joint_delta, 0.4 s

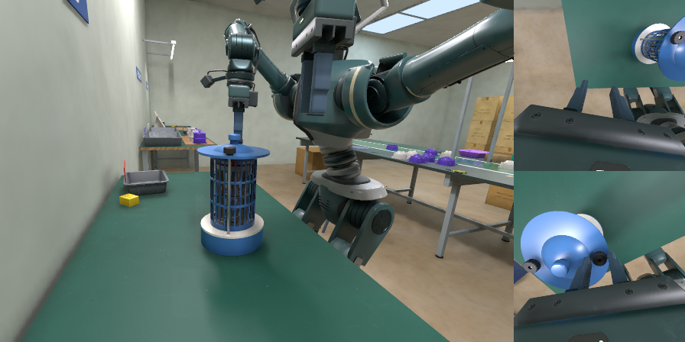R joints 128 -5 -115 90 -49 68 96, 374 90 255, 1 0 -100, -32 -95 0, 31. L joints 160 74 -138 112 112 -103 -162, 351 383 333, 0 0 -100, -26 -97 0, 40. Torso joints 404. Base. Camera 554 698 320, -35 -91 -24, -94 35 4

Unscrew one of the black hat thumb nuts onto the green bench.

R567465427498608446920500 B500500500
